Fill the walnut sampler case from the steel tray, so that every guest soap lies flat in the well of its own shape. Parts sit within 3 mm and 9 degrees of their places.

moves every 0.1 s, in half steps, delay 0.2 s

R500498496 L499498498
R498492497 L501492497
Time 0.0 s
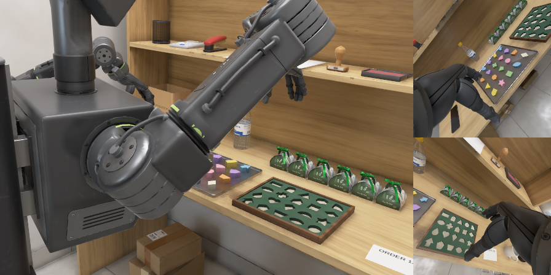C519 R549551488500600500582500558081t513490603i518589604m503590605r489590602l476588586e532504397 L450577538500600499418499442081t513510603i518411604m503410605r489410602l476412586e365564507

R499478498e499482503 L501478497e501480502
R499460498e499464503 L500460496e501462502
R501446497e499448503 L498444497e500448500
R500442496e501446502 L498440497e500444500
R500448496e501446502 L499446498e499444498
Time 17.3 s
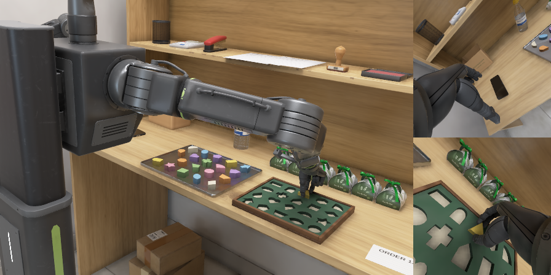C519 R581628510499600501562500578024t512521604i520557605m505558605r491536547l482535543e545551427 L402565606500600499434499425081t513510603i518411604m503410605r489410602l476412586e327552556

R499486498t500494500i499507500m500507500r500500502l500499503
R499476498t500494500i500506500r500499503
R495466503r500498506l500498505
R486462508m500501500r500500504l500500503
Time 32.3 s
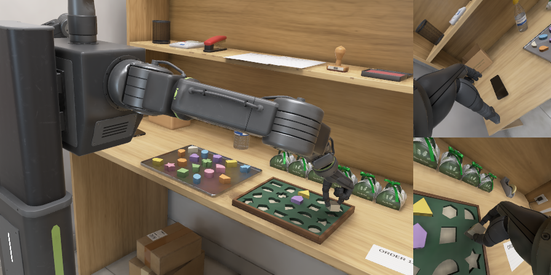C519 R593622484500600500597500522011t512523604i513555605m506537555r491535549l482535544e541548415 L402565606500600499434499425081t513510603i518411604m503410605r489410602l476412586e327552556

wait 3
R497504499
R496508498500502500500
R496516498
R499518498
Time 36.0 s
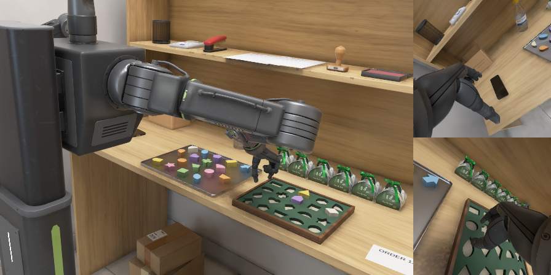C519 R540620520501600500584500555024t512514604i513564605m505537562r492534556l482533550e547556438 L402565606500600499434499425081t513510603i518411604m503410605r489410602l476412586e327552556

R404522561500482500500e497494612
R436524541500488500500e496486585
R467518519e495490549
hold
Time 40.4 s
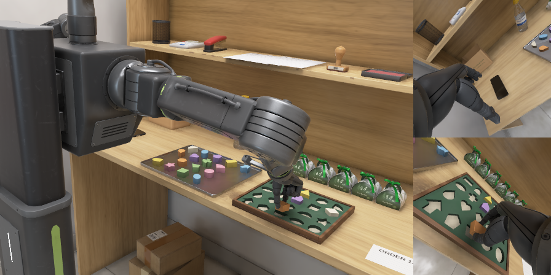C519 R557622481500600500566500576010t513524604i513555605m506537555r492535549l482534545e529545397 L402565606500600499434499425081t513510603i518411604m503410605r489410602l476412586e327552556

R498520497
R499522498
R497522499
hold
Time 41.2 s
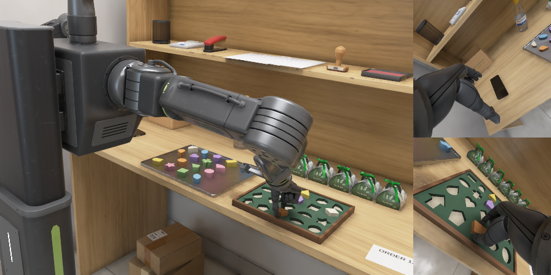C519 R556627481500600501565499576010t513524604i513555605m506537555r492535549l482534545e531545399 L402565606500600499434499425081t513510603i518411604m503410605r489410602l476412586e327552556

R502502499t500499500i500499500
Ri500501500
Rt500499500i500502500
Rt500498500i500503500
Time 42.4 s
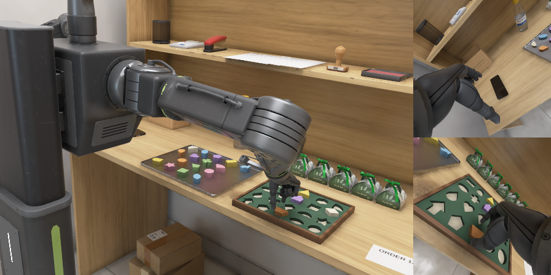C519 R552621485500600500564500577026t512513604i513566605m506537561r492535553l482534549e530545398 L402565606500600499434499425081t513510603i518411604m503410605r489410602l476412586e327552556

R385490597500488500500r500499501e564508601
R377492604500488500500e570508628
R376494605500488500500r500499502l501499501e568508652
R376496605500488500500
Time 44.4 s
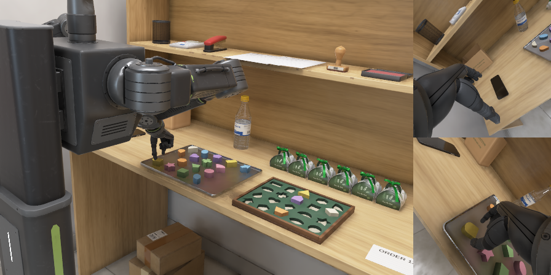C519 R464624562500600499540501592026t512513604i513566605m506537562r492534556l483533550e516546511 L402565606500600499434499425081t513510603i518411604m503410605r489410602l476412586e327552556

hold
hold
hold
R501510497t500505500i500495500
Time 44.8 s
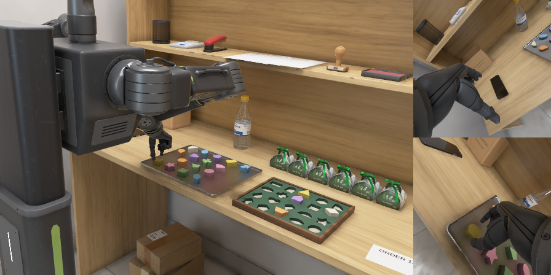C519 R463625563500600500539500592026t512513604i513566605m506537562r492534556l483533550e516547511 L402565606500600499434499425081t513510603i518411604m503410605r489410602l476412586e327552556

R499522498
R499526498t500505500i500495500e499526498
R499520498t500504500i500495500
R501510497t500504500i500495500
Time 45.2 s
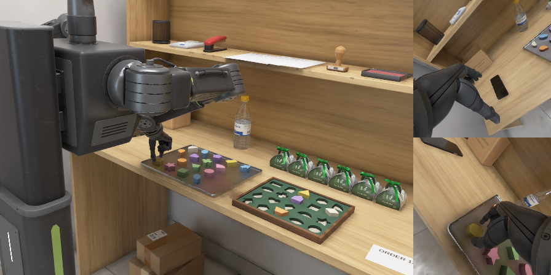C519 R463628563500600500539500592018t513518604i513560605m506537562r492534556l483533550e515550511 L402565606500600499434499425081t513510603i518411604m503410605r489410602l476412586e327552556

Rt500504500i500495500
Rt500504500i500495500
Rt500501500i500498500
Rt500505499i501494498m500500499r500500498l500500499
R501496497t500506499i501493498m500500497l500500498
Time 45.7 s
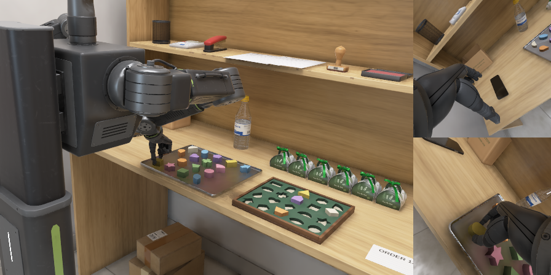C519 R463629563500600500539500592014t513520605i512556606m506537562r492534556l483532550e516551511 L402565606500600499434499425081t513510603i518411604m503410605r489410602l476412586e327552556

R501484497t500508498i501492498r500500497
R502468496m500500497l500500498
R512456493502506499500t501508498m500500497r500500498l500500498
R527452487500514500500r500500498e519466489
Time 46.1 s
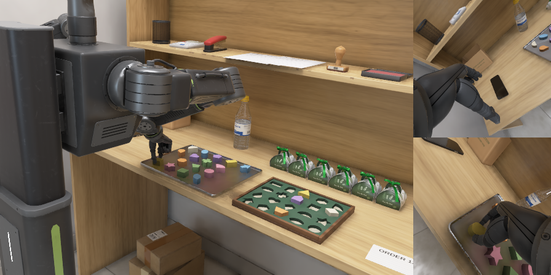C519 R463626563500600500539500592012t512521604i513555605m506537559r492534553l482533548e516550511 L402565606500600499434499425081t513510603i518411604m503410605r489410602l476412586e327552556

R563460473500532500500m500500497r500500498l501501498e526444485
R599470460500548500500e536434475
R633480447500564500500e542424465 Le500500500
R652484439500574500500r499501499l500501499e541420458
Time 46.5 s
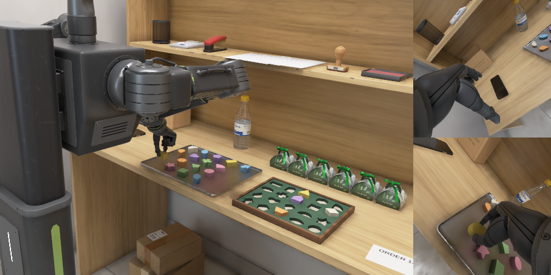C519 R472620559500600500552500585012t513521604i513555605m506537556r492534551l483533546e520542508 L402565606500600499434499425081t513510603i518411604m503410605r489410602l476412586e327552556

R662490433499580498500e547434448
R664490432499582498500e541438447
R666492431499584498500e535440448
R666494431499584498500e532448447
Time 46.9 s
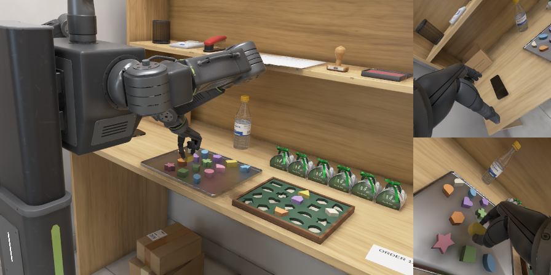C519 R497618549499600501583500556012t513521604i513555605m506537555r491535550l482534545e528531500 L402565606500600499434499425081t513510603i518411604m503410605r489410602l476412586e327552556

R665496434499584498500e539468439
R665500434499582498500e543490434
R667502433499582498500e544502431
R666504431499582498500
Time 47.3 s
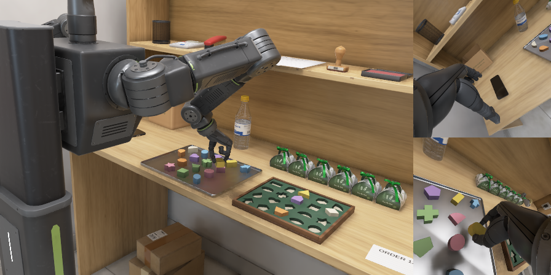C519 R523618539499600501599500513012t513521604i513555605m506537555r491535550l482534545e535525489 L402565606500600499434499425081t513510603i518411604m503410605r489410602l476412586e327552556

R666506431499582498500
R664508432499582498500
R656510434499578498500e525532458
R643512440499572498500e516530472
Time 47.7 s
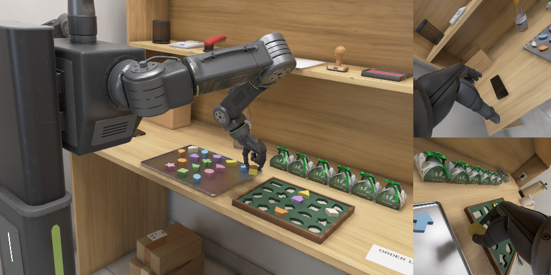C519 R553619527500600500592500462012t513521604i513555605m506537555r491535550l482534545e541527478 L402565606500600499434499425081t513510603i518411604m503410605r489410602l476412586e327552556

R610516454499554498500e509530488
R574518467500538500500e505528497
R540514482
hold
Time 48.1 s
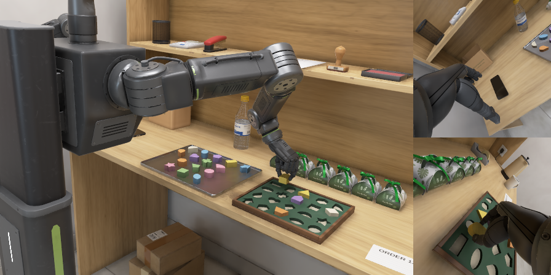C519 R570621520499600500578500437012t513521604i513555605m506537555r491535550l482534545e543532474 L402565606500600499434499425081t513510603i518411604m503410605r489410602l476412586e327552556

hold
hold
hold
R499504498
R499510498502500499500
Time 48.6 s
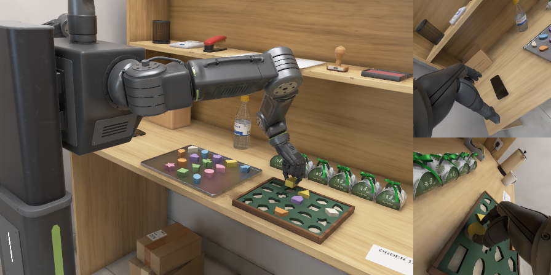C519 R572622519500600500576500435012t513521604i513555605m506537555r491535550l482534545e544533474 L402565606500600499434499425081t513510603i518411604m503410605r489410602l476412586e327552556

R499516498
R501520497
R501522497
R501520497
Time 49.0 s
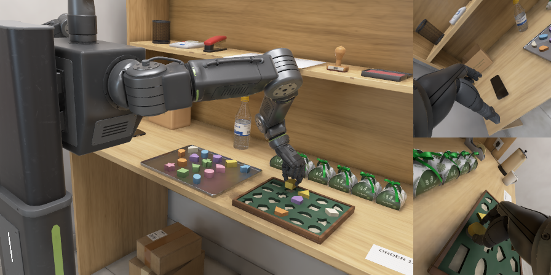C519 R572625519500600501576500435012t513521604i513555605m506537555r491535550l482534545e544535475 L402565606500600499434499425081t513510603i518411604m503410605r489410602l476412586e327552556

R499516498
R499508498
hold
hold
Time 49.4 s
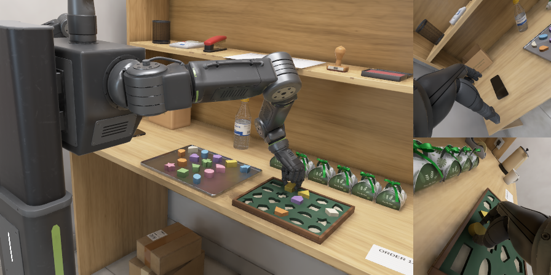C519 R572627519500600501576500434012t512521604i512556605m506537555r491535550l482534545e543537475 L402565606500600499434500425081t513510603i518411604m503410605r489410602l476412586e327552556

R502490499
R502478499
R502470499
R499470498
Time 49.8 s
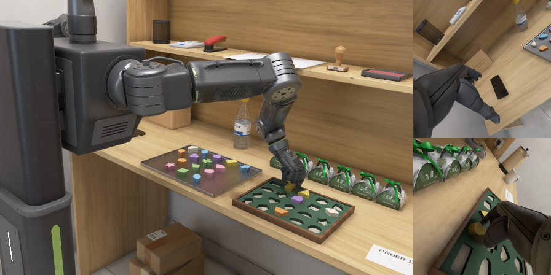C519 R572626519500600501576500435012t512521604i513555605m506537555r491535550l482534545e544536475 L402565606500600499434499425081t513510603i518411604m503410605r489410602l476412586e327552556

R498478497
hold
hold
hold
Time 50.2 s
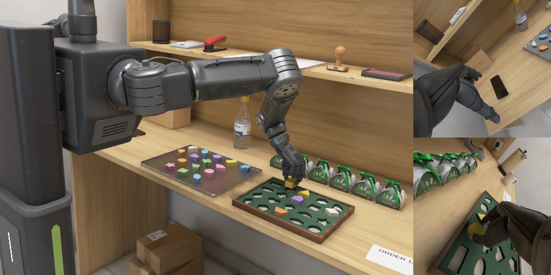C519 R572622519500600501576500435012t513521604i513555605m506537555r491535550l482534545e544534474 L402565606500600499434499425081t513510603i518411604m503410605r489410602l476412586e327552556

R502504499497500502500
R502510499494500506500
R500516500494500506500
R500520500
R499522498
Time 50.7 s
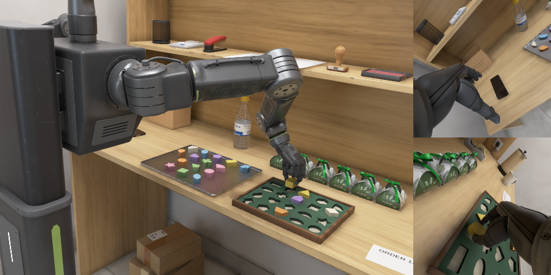C519 R572623519498600499576500435012t513521604i513555605m506537555r491535550l482534545e544535475 L402565606500600499434499425081t513510603i518411604m503410605r489410602l476412586e327552556

R500522496
hold
hold
R499502498
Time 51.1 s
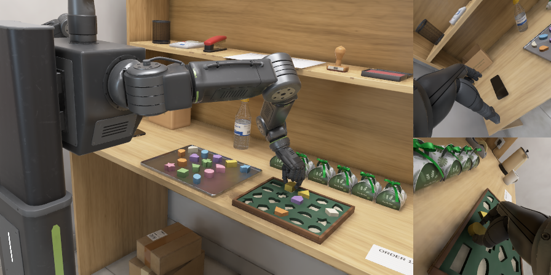C519 R572627519497600498576500434012t513521604i513555605m506537555r491535550l482534545e543538476 L402565606500600499434499425081t513510603i518411604m503410605r489410602l476412586e327552556

Re496496509
hold
hold
hold
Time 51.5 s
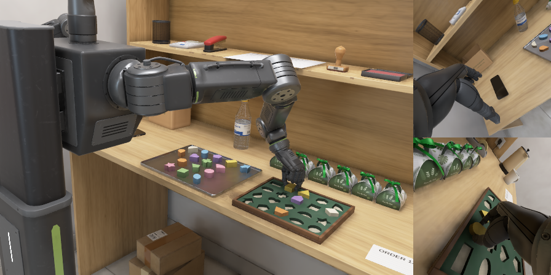C519 R572628519497600498576501435012t513521604i513555605m506537555r491535550l482534545e543537477 L402565606500600499434499425081t513510603i518411604m503410605r489410602l476412586e327552556

hold
R501500497t500504499i501496499
Rt500499500i500499500
Ri500501500
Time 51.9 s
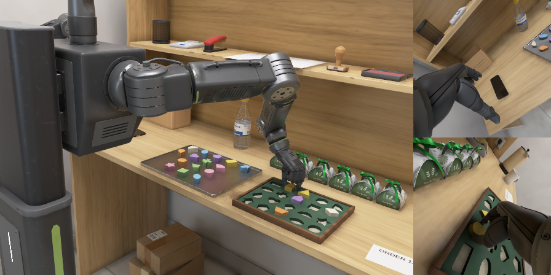C519 R572628519497600498576501434013t513521604i513556605m506537555r491535550l482534545e543537477 L402565606500600499434499425081t513510603i518411604m503410605r489410602l476412586e327552556

Rt500499500i500502500
R499500498t500498500i500503500
R499498498t500497500i500503500
R499486498502500496500t500493500i500508500m500500503r500500502l500500501
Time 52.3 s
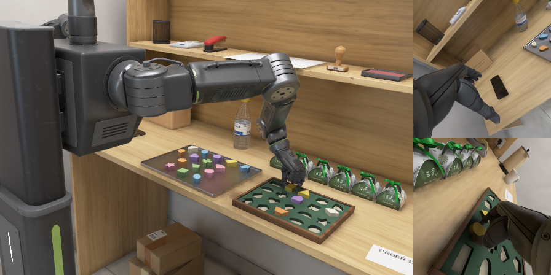C519 R572628519497600498576500434016t512519604i513559606m506537555r491535550l482534545e543537477 L402565606500600499434499425081t513510603i518411604m503410605r489410602l476412586e327552556

R498472497504500495500t500495500m500500505r500499504l500499503
R490462499504496495500m499500505l500499503
R473460501503490498500m499500504r500500503l500499503
R442466508502478499500r500500502
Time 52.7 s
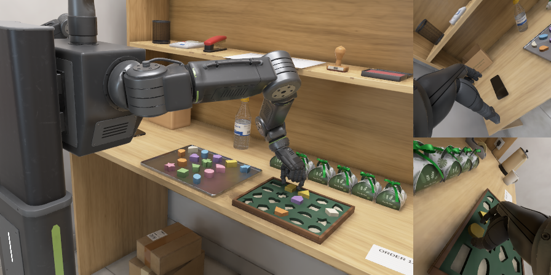C519 R571623519500600500576500435025t512513604i513566606m505537560r492534553l482533548e543535475 L402565606500600499434499425081t513510603i518411604m503410605r489410602l476412586e327552556

R411474514500466500500
R381482517500456500500r500500501l501500501e491468512
R367488520500450500500e486470524
R358492521500446500500e482474533
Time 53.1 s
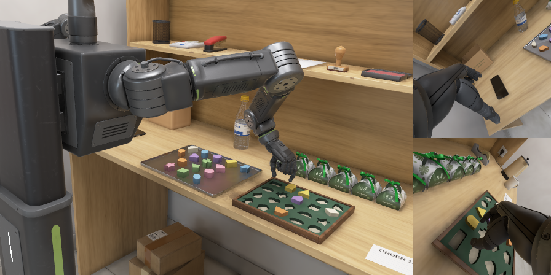C519 R560620521500600500585500448026t512513604i513566606m505537562r492534555l482533549e543529474 L402565606500600499434499425081t513510603i518411604m503410605r489410602l476412586e327552556

R353498521501444502500m500500501e469472554
R353502521499444503500e457470570
R353504521499444503500e453476575
R353508521498444501500e449492580
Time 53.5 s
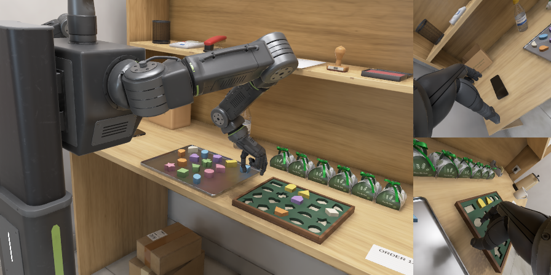C519 R533619526501600500598499481026t512513604i513566606m505537563r492534555l482533550e539524482 L402565606500600499434499425081t513510603i518411604m503410605r489410602l476412586e327552556

R353510521498444501500e448506578
R360514520501448502500e445514577
R374518516499452503500
R404522513501464502500
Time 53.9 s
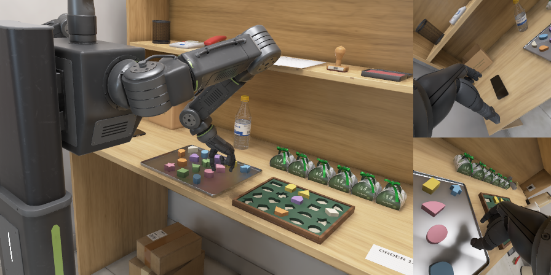C519 R512620529501600500600499508026t512513604i513566606m505537563r492534555l482533550e530524495 L402565606500600499434499425081t513510603i518411604m503410605r489410602l476412586e327552556

R436524509501476502500
R465518504501488502500
hold
hold
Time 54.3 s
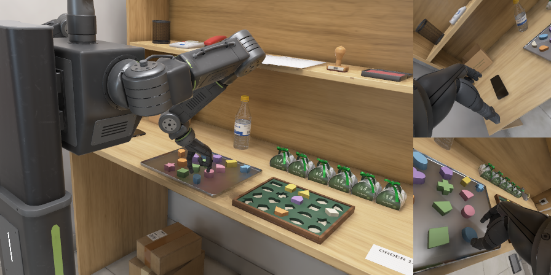C519 R499624532500600500597500525026t512513604i513566606m505537563r492534555l482533550e524528503 L402565606500600499434499425081t513510603i518411604m503410605r489410602l476412586e327552556

hold
R499512498t500503500i500497500
R499524498t500505500i500495500
R499526498i500495500
R501520497t500504500i500494500
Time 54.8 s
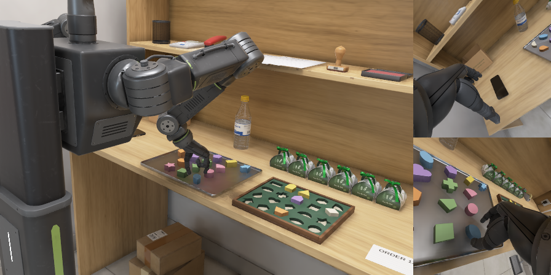C519 R499626532500600500597500525022t512515604i513564606m505537563r492534555l482533550e524530504 L402565606500600499434499425081t513510603i518411604m503410605r489410602l476412586e327552556

R501510497t500504500i500494500
Ri500494500
Rt500504500i500494500
Rt500504500i500494500
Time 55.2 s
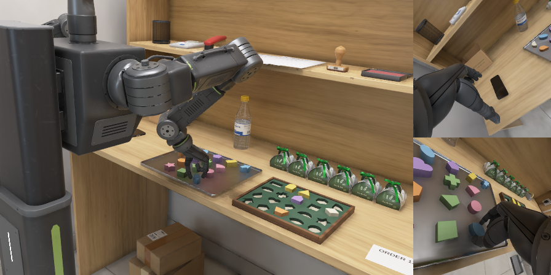C519 R499629532500600500597500525015t513520604i513558606m505537563r492534555l482533550e524532504 L402565606500600499434499425081t513510603i518411604m503410605r489410602l476412586e327552556

Rt500501500i500496499
R501496497t501506499i501492498m500500498r500500498l500500499
R501484497t501507498m500500497l500500498
R501468497t501509498i501492498r500500497e501474493
